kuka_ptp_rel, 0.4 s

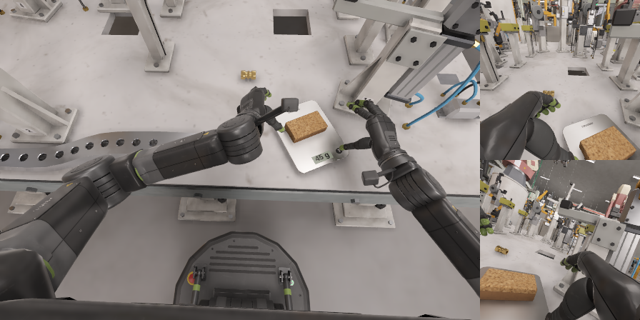R joints -4 49 -9 118 -11 -15 73, 505 -277 82, 59 34 -73, 79 -6 61, 96, tips 15 -12 123, 21 106 124, 4 106 125, -13 107 122, -28 104 102. L joints 55 16 -69 111 -3 -79 109, 525 -69 114, 31 -55 -78, -93 -35 -11, 90, tips 15 6 124, 21 -99 126, 4 -99 125, -13 -100 122, -27 -96 106. Torso joints 138. Camera 178 1 586, 40 3 -92, 4 -100 -1

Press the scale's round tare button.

R: PTP_REL {A1 0.09, A2 -1.73, A3 -0.35, A4 -2.02, A5 -1.13, A6 1.79, A7 -0.52}
L: PTP_REL {A1 -1.33, A2 13.12, A3 1.86, A4 7.38, A5 3.73, A6 4.94, A7 -1.83}
L: GRIP(90.1)
